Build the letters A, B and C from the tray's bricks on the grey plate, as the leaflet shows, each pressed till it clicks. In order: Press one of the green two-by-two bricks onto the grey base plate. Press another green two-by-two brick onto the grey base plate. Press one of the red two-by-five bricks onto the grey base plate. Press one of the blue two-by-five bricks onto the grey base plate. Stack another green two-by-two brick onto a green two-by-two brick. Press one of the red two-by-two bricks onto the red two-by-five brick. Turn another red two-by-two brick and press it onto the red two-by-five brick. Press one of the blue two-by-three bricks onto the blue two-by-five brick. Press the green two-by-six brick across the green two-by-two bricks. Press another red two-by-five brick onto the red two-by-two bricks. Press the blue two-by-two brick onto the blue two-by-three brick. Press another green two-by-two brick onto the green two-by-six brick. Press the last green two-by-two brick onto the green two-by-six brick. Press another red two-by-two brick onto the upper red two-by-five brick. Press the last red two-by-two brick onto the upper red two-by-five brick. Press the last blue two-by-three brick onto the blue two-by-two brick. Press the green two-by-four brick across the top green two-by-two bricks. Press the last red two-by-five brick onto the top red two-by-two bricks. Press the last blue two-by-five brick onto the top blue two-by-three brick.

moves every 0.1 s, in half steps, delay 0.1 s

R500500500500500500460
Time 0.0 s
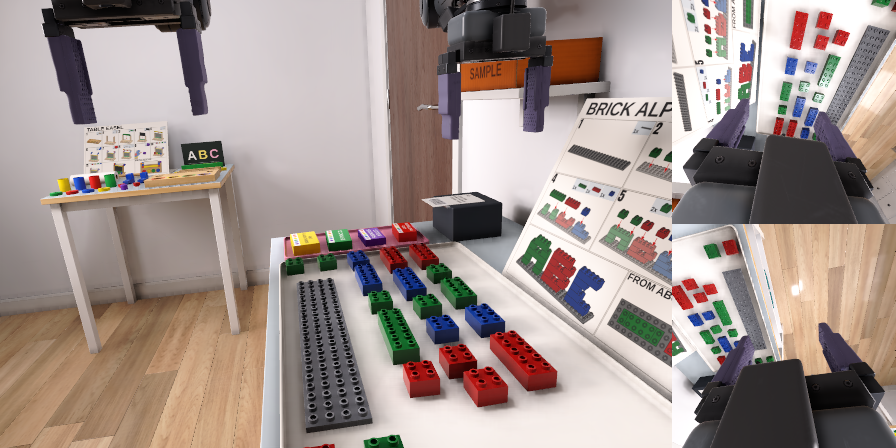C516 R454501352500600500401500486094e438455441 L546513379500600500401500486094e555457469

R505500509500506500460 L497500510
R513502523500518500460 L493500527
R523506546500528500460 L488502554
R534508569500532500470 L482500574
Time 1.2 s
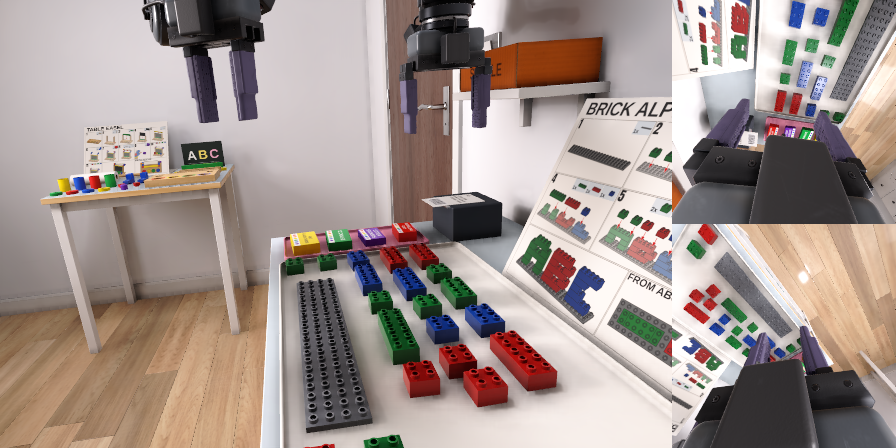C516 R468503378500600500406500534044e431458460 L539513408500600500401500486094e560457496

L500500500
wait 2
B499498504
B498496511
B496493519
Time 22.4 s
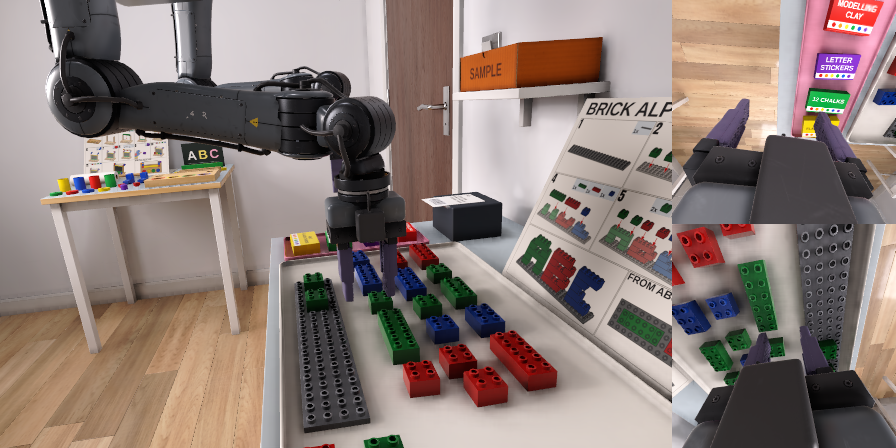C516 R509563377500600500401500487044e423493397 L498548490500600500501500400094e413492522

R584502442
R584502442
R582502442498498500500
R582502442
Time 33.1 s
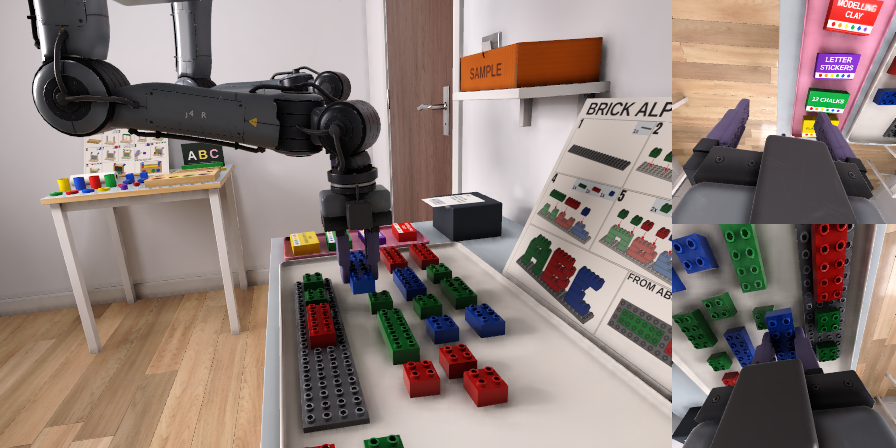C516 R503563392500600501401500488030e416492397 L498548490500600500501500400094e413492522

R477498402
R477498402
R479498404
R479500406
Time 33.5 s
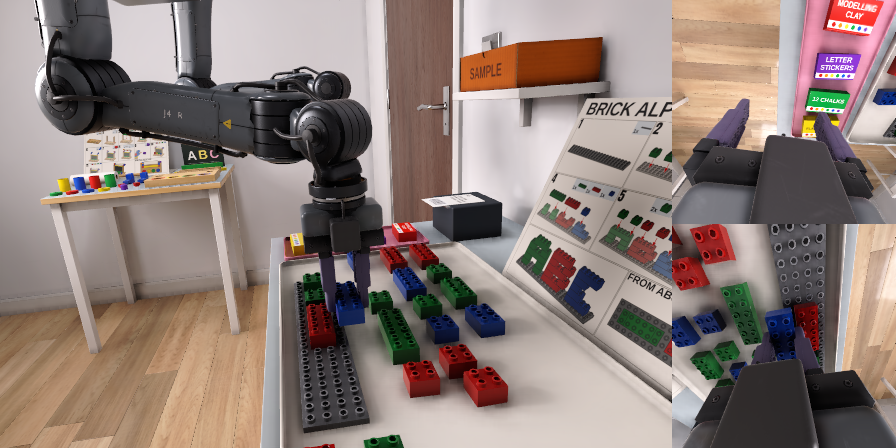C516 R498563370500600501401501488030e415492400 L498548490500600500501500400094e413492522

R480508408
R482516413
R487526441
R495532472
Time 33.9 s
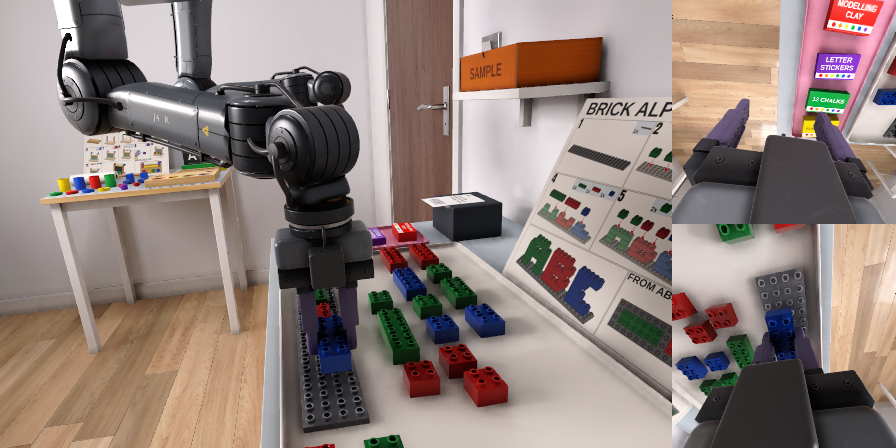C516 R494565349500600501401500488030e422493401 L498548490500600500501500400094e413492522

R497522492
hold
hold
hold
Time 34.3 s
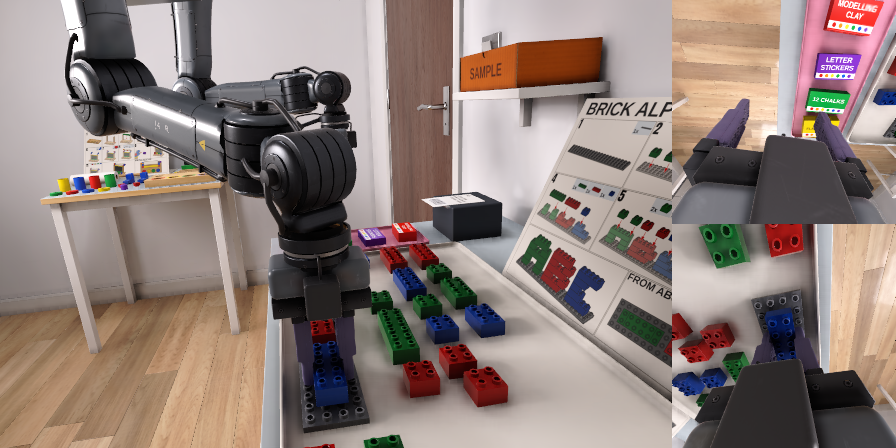C516 R493569346500600500401500488030e424493400 L498548490500600500501500400094e413492522

R502504500
R502508500
R498506502
R494502503
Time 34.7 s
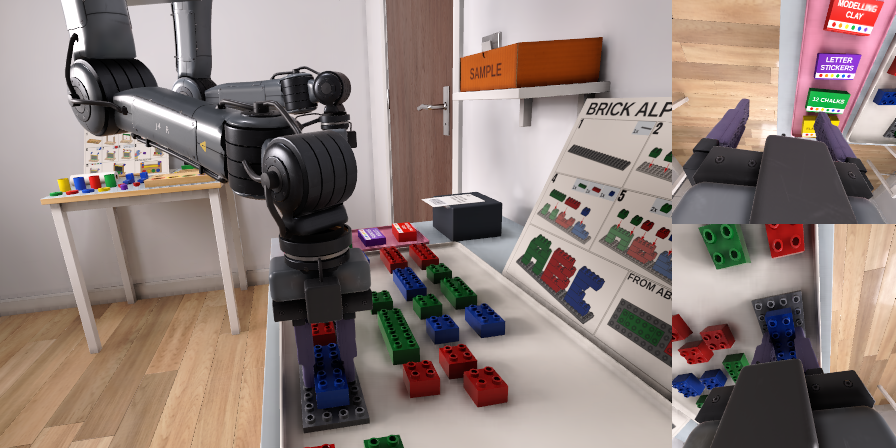C516 R493570346500600500401500488030e424493400 L498548490500600500501500400094e413492522

R500502502500500502500
R508502499
R506504499
R502510500
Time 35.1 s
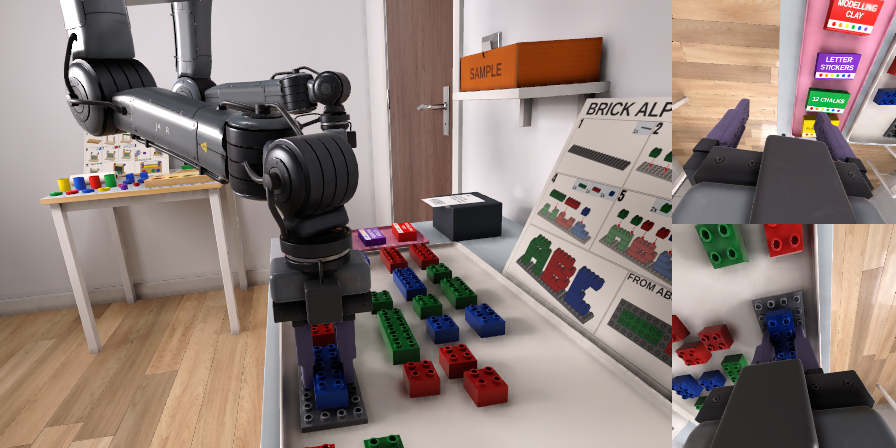C516 R493570346499600500401499488030e425493399 L498548490500600500501500400094e413492522

R496522502
R494534505
R493532507
hold
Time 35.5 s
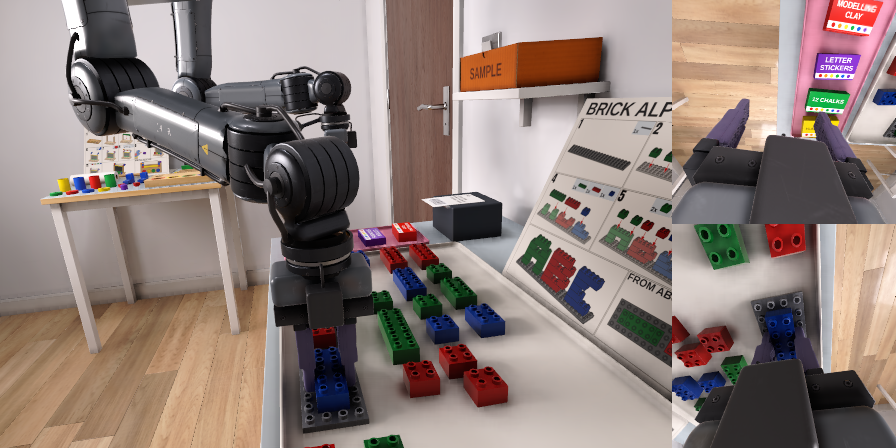C516 R493571346500600500401500488031e425493400 L498548490500600500501500400094e413492522

hold
hold
R496516502
R500504500500500500514
R500500500
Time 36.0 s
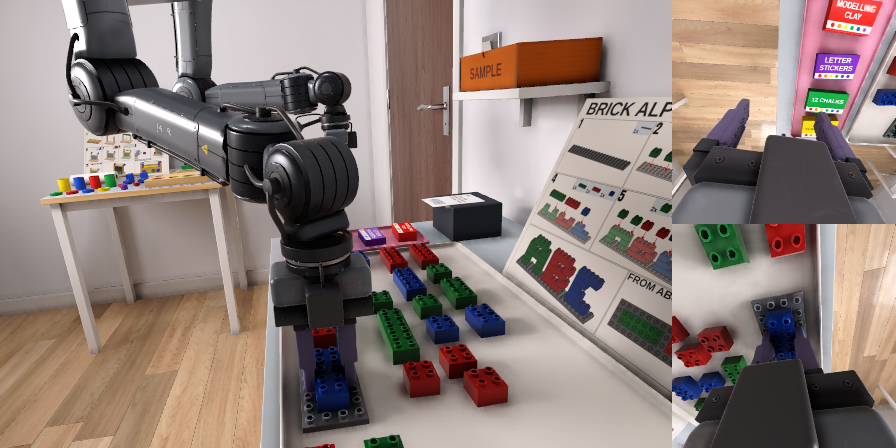C516 R493571346500600500401500488030e425493400 L498548490500600500501500400094e413492522

hold
hold
hold
hold
R504480496
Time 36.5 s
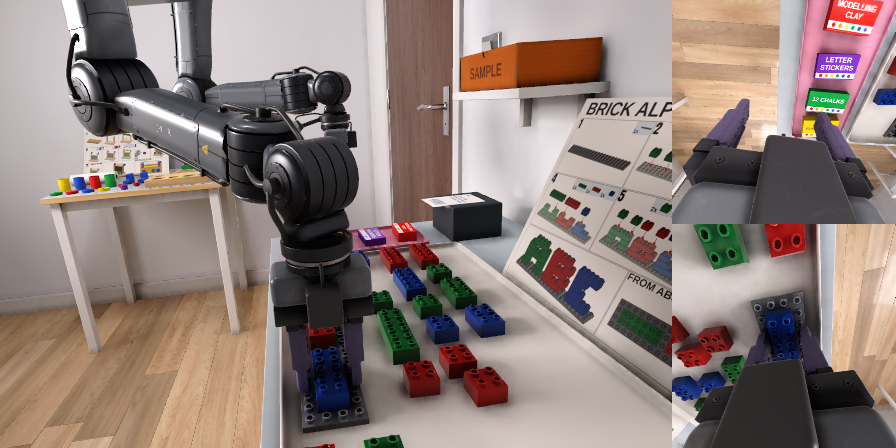C516 R493571346500600500401500488044e425493400 L498548490500600500501500400094e413492522

R508462485
R521462453
R536472424
R544488407
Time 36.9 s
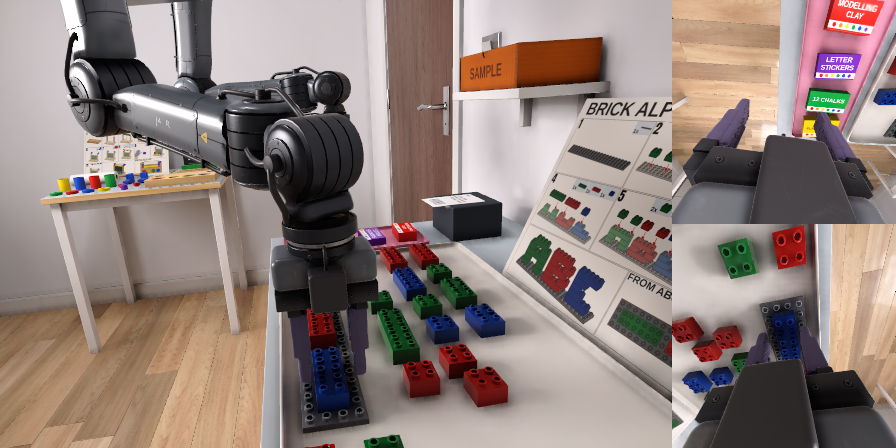C516 R495565341500600500401500488044e427493397 L498548490500600500501500400094e413492522

R544502409
R532512430
R519514456
R508510481
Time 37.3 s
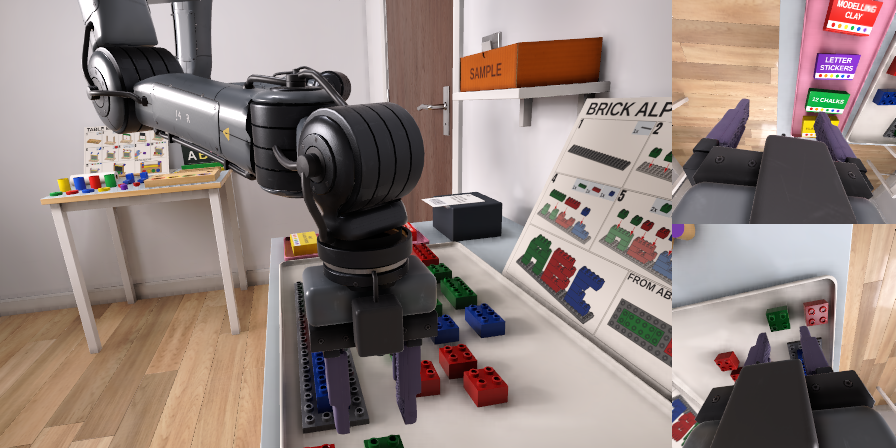C516 R504565322500600500401500488044e441492384 L498548490500600500501500400094e413492522

hold
R500502500
hold
R500504500
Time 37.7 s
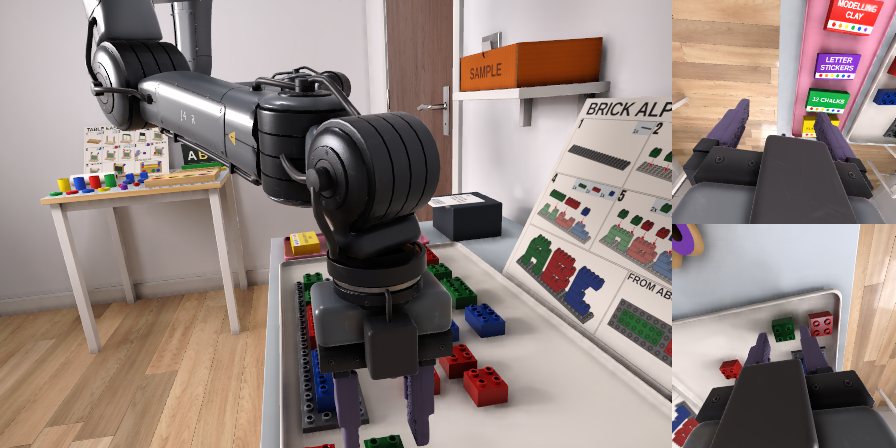C516 R505566319500600500401500488044e443491382 L498548490500600500501500400094e413492522

R500518500
R500534502500498500500
R500530502
R500518500
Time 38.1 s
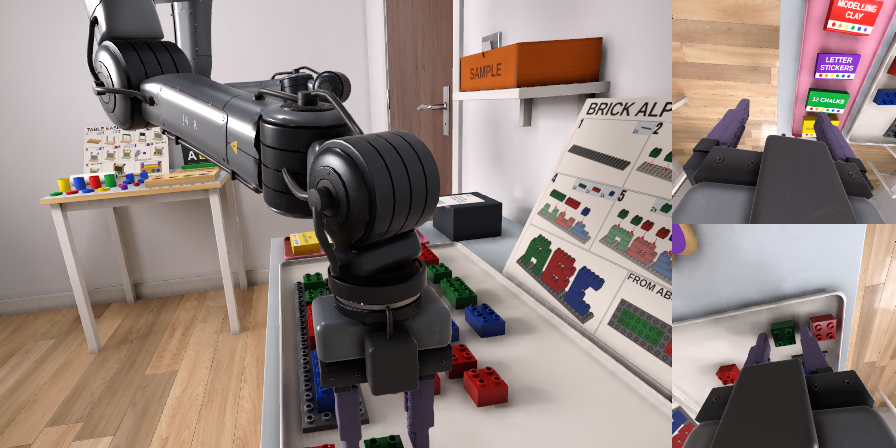C516 R505570320500600500401500487044e444491381 L498548490500600500501500400094e413492522

R500508498
hold
hold
R500500500498500500472
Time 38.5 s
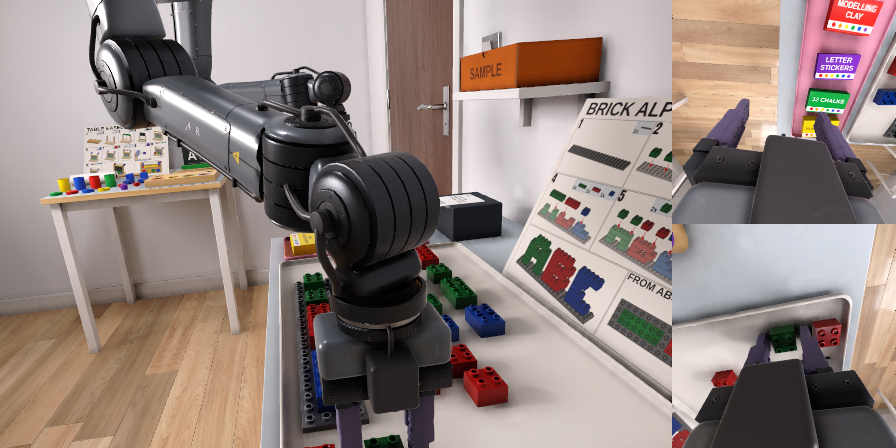C516 R505573319500600500401500487044e445491381 L498548490500600500501500400094e413492522

hold
hold
hold
hold
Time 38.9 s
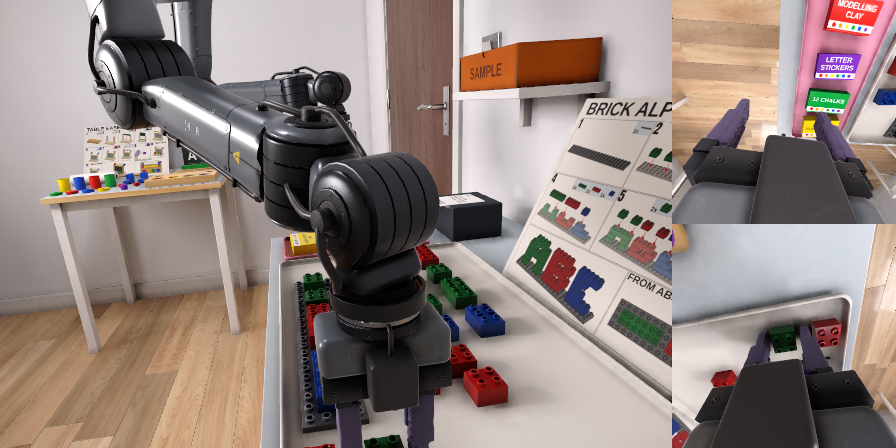C516 R505573319500600499401500487044e444491381 L498548490500600500501500400094e413492522

hold
hold
hold
R500482504
R499464510
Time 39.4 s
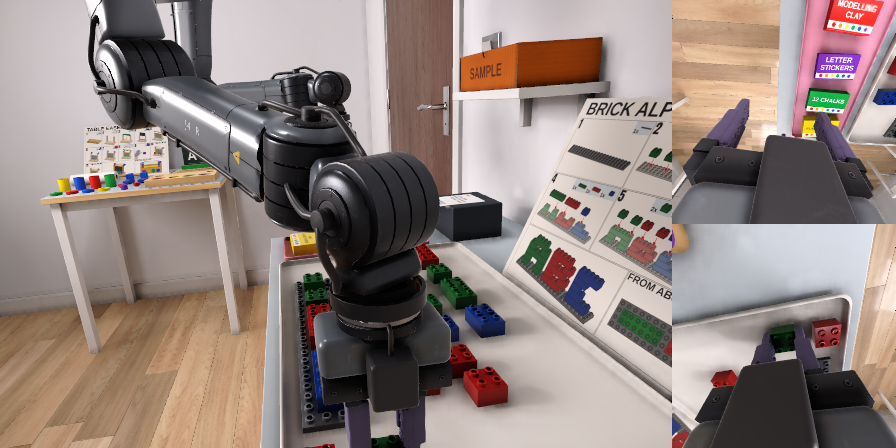C516 R505573319500600499401500487030e444491381 L498548490500600500501500400094e413492522

R492456535
R485456564
R479474585
R476492593
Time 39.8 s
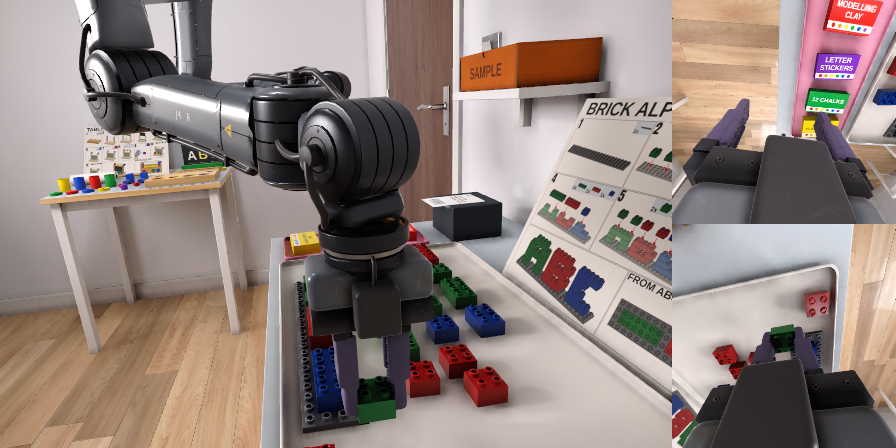C516 R503563329500600499401500487030e437493387 L498548490500600500501500400094e413492522

R477500597
R479502597
R479502597
R476500595
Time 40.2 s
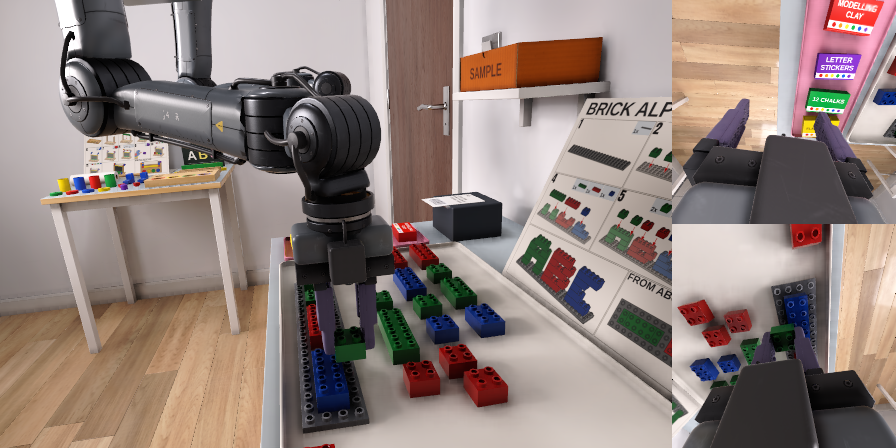C516 R498562351500600499401500487030e424493397 L498548490500600500501500400094e413492522

R476500595
R479502597
R479502597
R478500595
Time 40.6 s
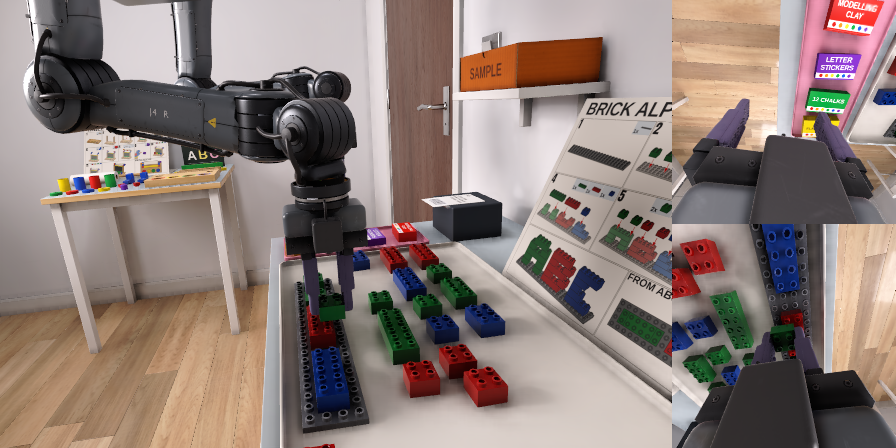C516 R493562373500600499401500487030e411491400 L498548490500600500501500400094e413492522

R478500593
R478500595502502500500
R476502595
R478502591
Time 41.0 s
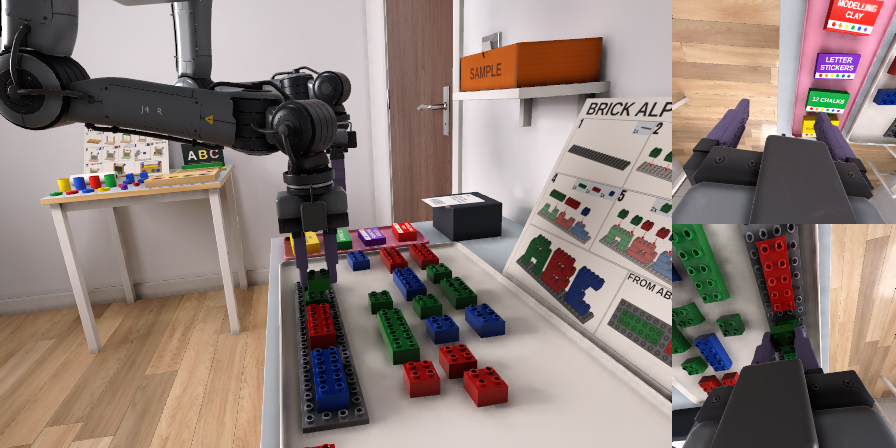C516 R488562394500600500401500488030e403489397 L498548490500600500501500400094e413492522

R486508568e495498476
R493512541e499500490
R496508519e500500504
R499502508
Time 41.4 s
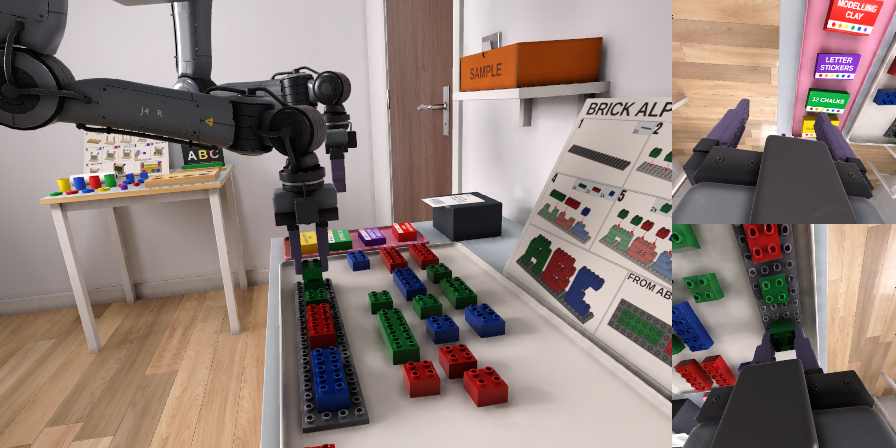C516 R485564407500600500401500488030e401489392 L498548490500600500501500400094e413492522

hold
hold
hold
hold
R502504498
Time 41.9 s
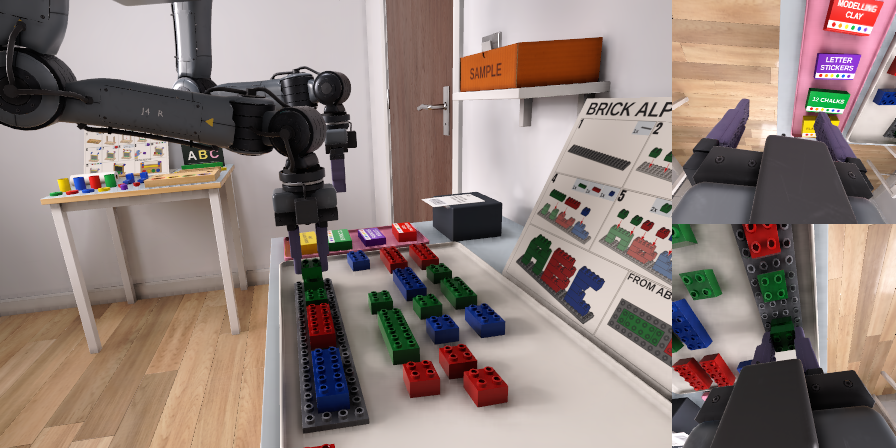C516 R485564407500600500401500488030e401489393 L498548490500600500501500400094e413492522

R502508496
R498508496
R496508496
R500508496
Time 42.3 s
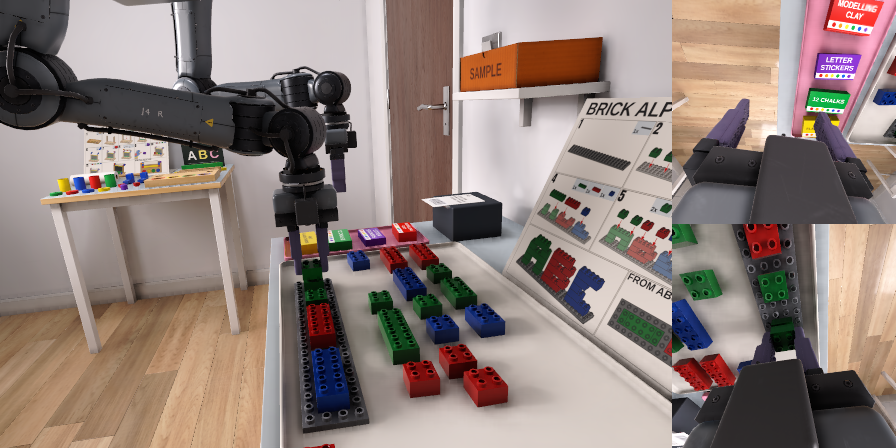C516 R485565407500600500401500488030e401488393 L498548490500600500501500400094e413492522

R506508495
hold
R500510498
R498514498
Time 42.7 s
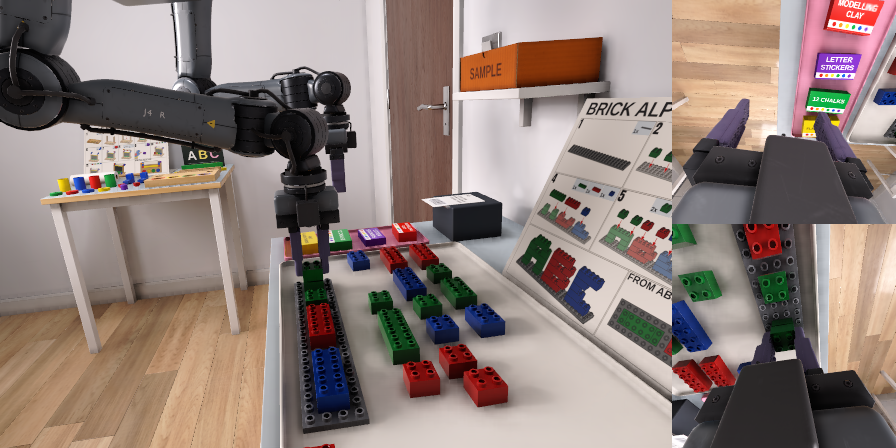C516 R485565407499600500401499488030e401489394 L498548490500600500501500400094e413492522

R496520498
R496520498
hold
hold
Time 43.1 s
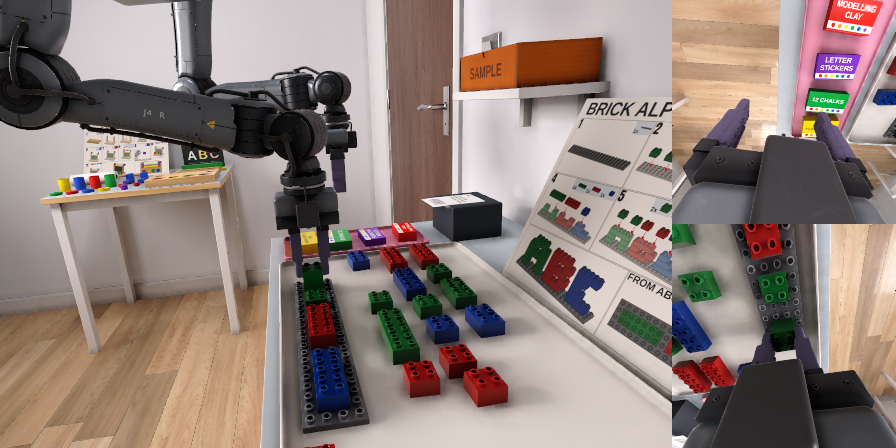C516 R485566407500600500401500488030e401489394 L498548490500600500501500400094e413492522

R494526499
R492532499
hold
R490530499
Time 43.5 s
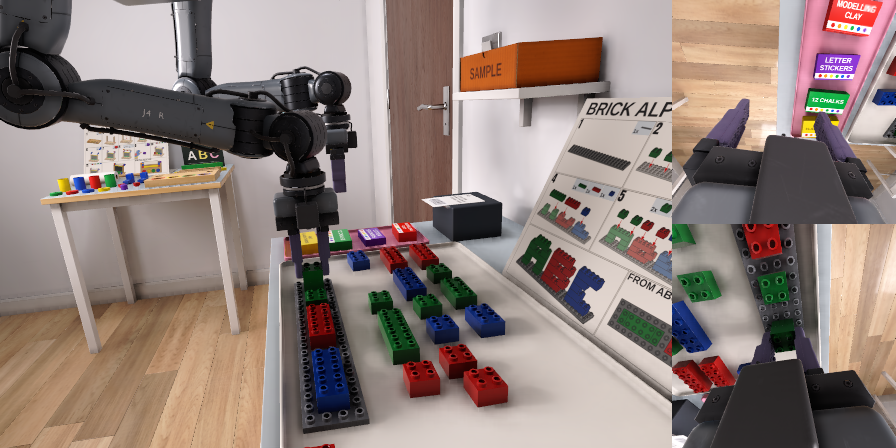C516 R485566407500600500401500488031e401488395 L498548490500600500501500400094e413492522

hold
hold
R496516498
R498504500498500502514
R500500500
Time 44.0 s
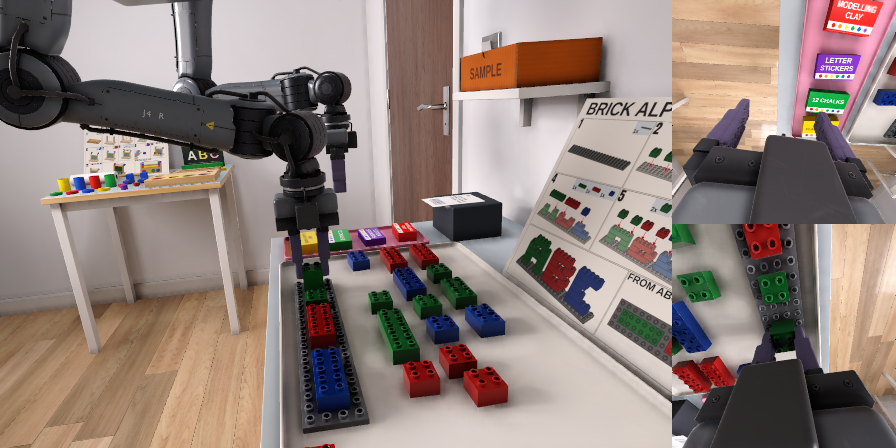C516 R485566407500600500401500488030e401489395 L498548490500600500501500400094e413492522

hold
hold
hold
hold
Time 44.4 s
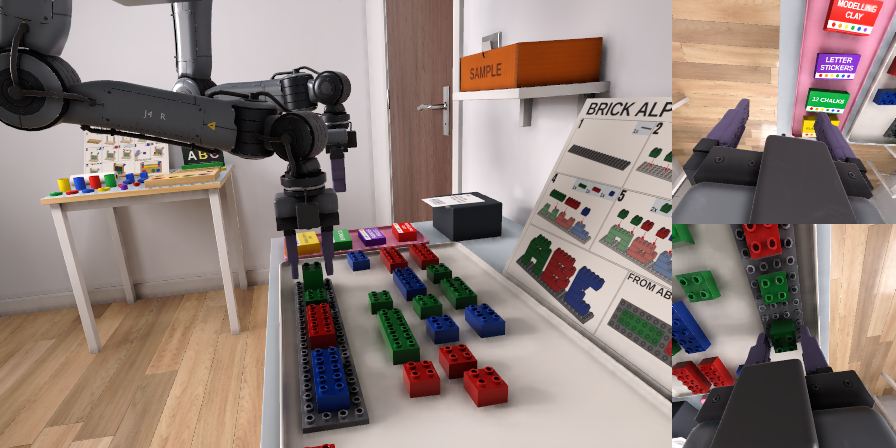C516 R485566407500600500401500488044e401489394 L498548490500600500501500400094e413492522

hold
hold
R500484500
R500464500
R502438498500502500500
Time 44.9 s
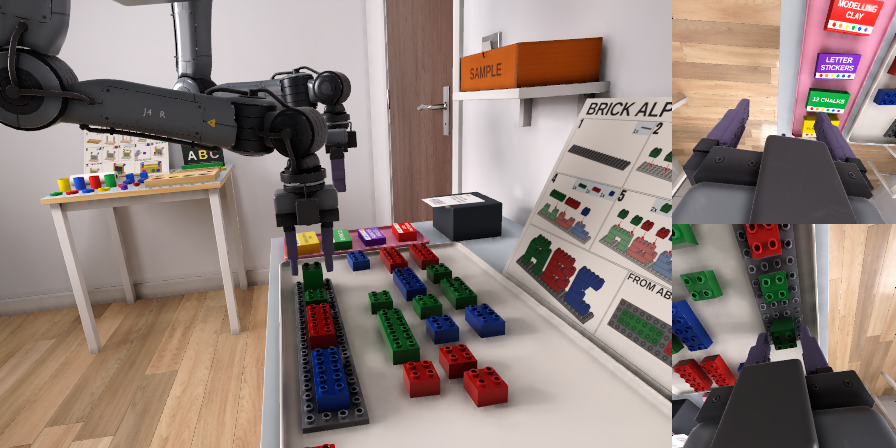C516 R485563407500600500401500488044e402489393 L498548490500600500501500400094e413492522

R507426493
R530456479500502500500
R556500463
R570528458502502500500
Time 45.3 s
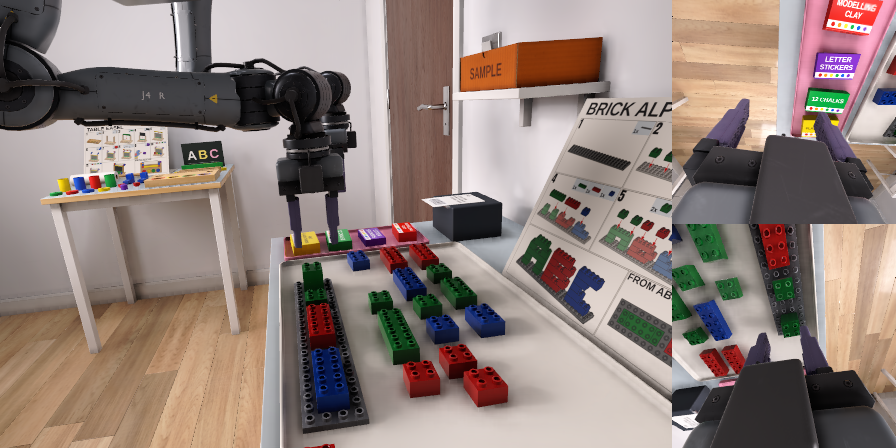C516 R490553403500600499401500489044e405489382 L498548490500600500501500400094e413492522

R571538454500504500500
R569542452
R565542452500502500500
R547536469
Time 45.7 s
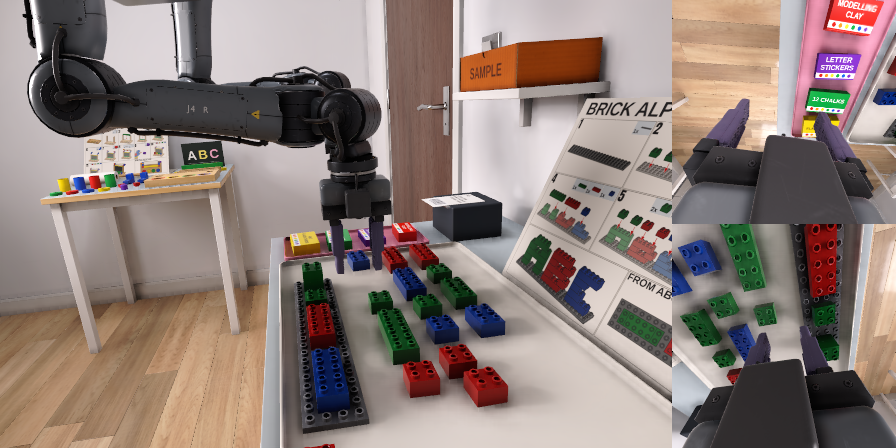C516 R506561393499600500400499491044e417492394 L498548490500600500501500400094e413492522

R526528483
R509516493
R502506498
R500500500500502498500
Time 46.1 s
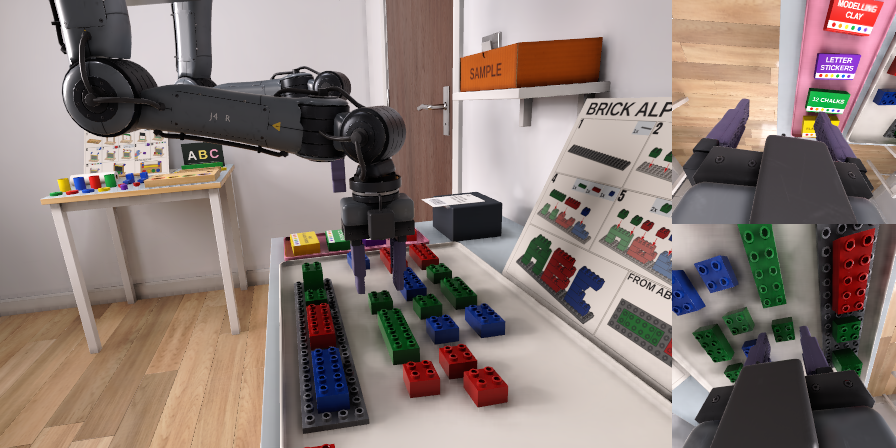C516 R511566390499600500400499492044e425493398 L498548490500600500501500400094e413492522

R500500500
hold
R500504500
R500518500
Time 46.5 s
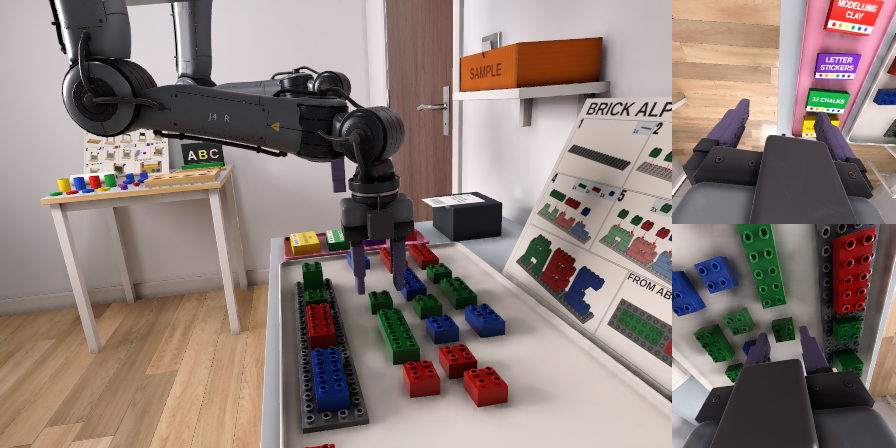C516 R511566390500600500400500493044e425493399 L498548490500600500501500400094e413492522

R500532502
R500530502
R500520500
hold
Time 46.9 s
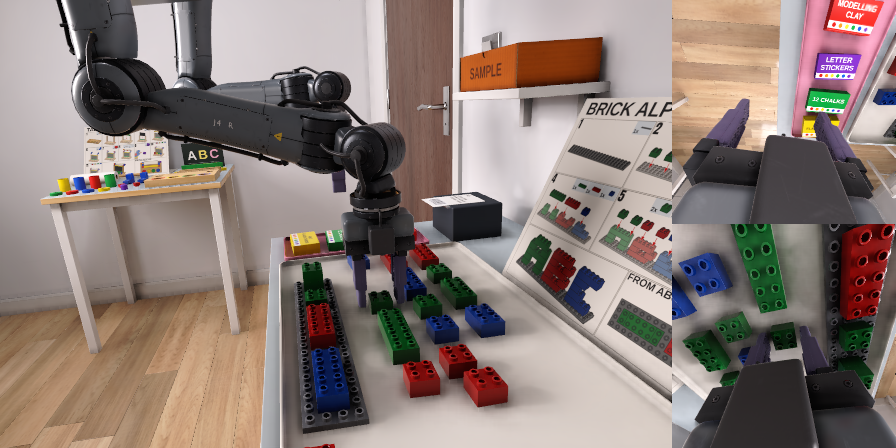C516 R511572390500600500400500493044e426493401 L498548490500600500501500400094e413492522

hold
R500500500498500500472
hold
hold
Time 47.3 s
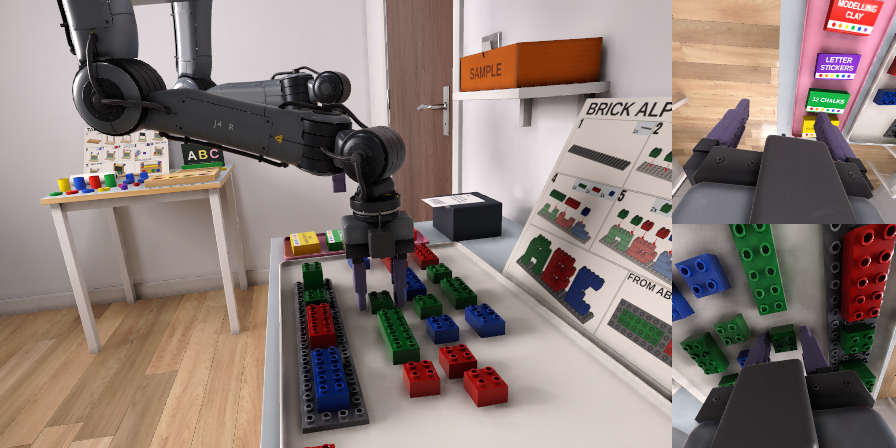C516 R511573390500600499400500493044e426493401 L498548490500600500501500400094e413492522

hold
hold
hold
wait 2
R492486501500498500500
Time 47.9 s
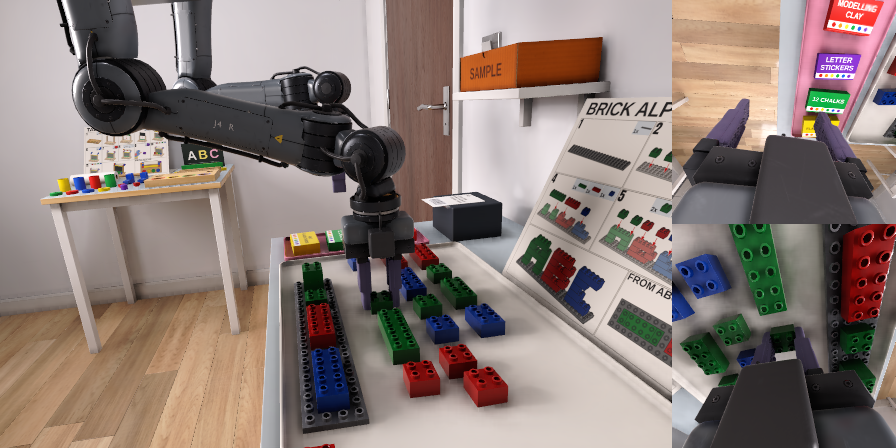C516 R511573390500600499400500493030e426493401 L498548490500600500501500400094e413492522

R480474502
R452468501500496502500
R428464504
R416468503500496500500
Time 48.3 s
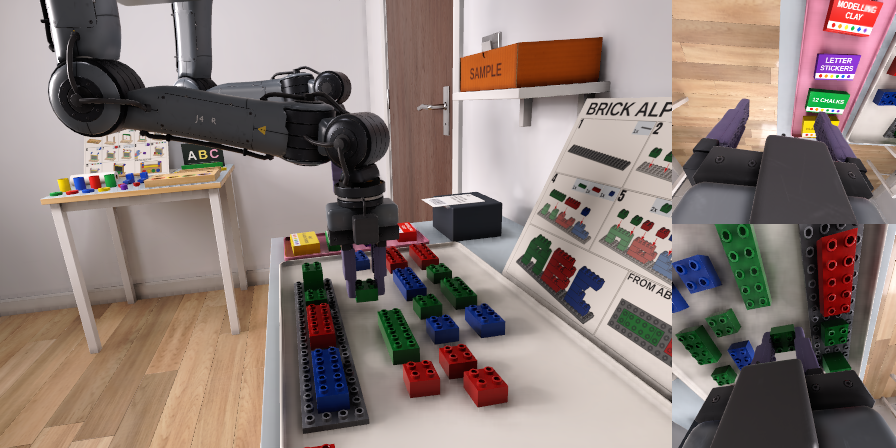C516 R503567390500600499400500490030e420493399 L498548490500600500501500400094e413492522

R418478505
R440496505502498500500
R466510502
R486510502500498500500
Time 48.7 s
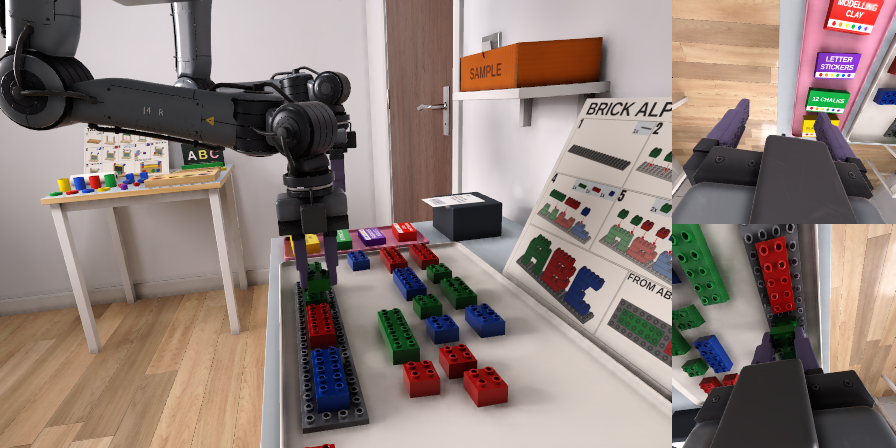C516 R488563391500600500401500488030e403489398 L498548490500600500501500400094e413492522

hold
hold
R500500500
hold
R500506500
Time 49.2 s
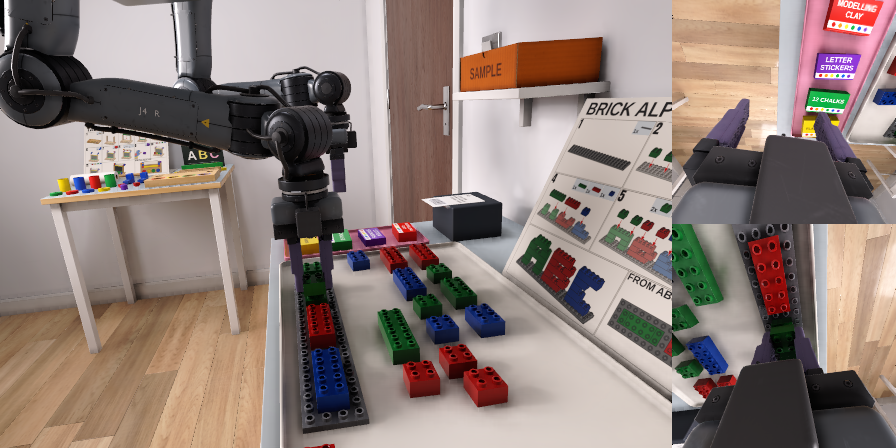C516 R487564391500600500401500488030e402489400 L498548490500600500501500400094e413492522

R502510500500502502500
R498506500
R494504501500500500500
R498504502
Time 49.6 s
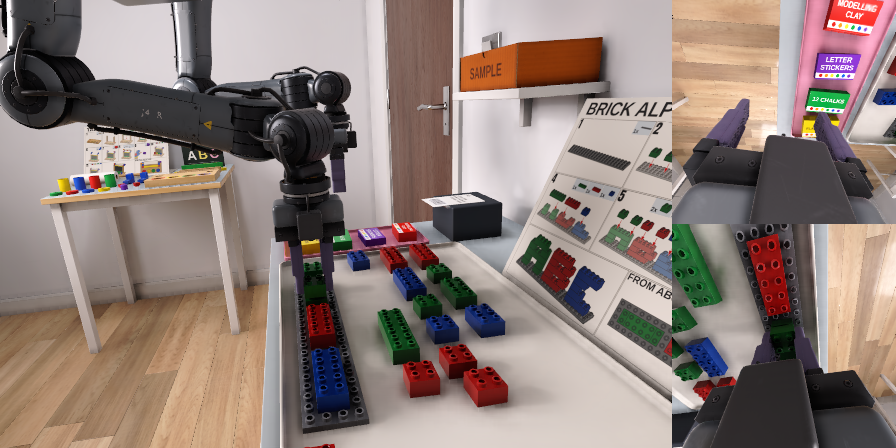C516 R487565391499600500401499488030e402489400 L498548490500600500501500400094e413492522

R504504504
R502506502
R500506500
R496514500
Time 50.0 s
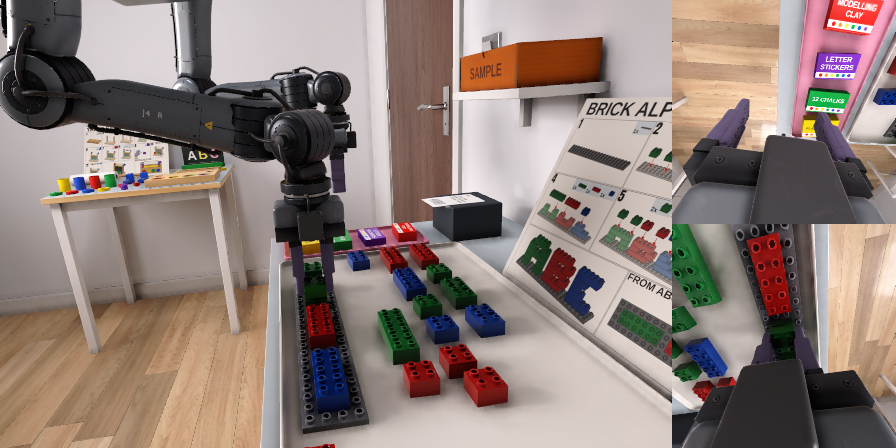C516 R487566391499600500401499488030e403489400 L498548490500600500501500400094e413492522

R494522501
hold
R494518501
hold
